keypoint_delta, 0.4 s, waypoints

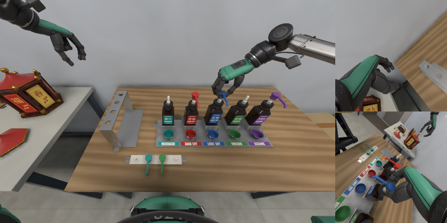R 228 291 365, 0 100 0, -100 0 -1, 15, tips 15 32 124, 23 61 125, 6 63 125, -10 43 56, -22 42 51. L -367 186 457, 1 100 0, -21 0 -98, 39, tips 15 -20 125, 24 -74 125, 6 -74 125, -10 -40 66, -21 -39 60. Base. Head 0 41. Camera 519, 0 73 68, 100 0 0

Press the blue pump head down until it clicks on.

R499498498485501500515501501t502522492i498490497m500488495r500500500l501499501 L500500500t500499500i500500500m500500500r500500500l501500500 B500500500
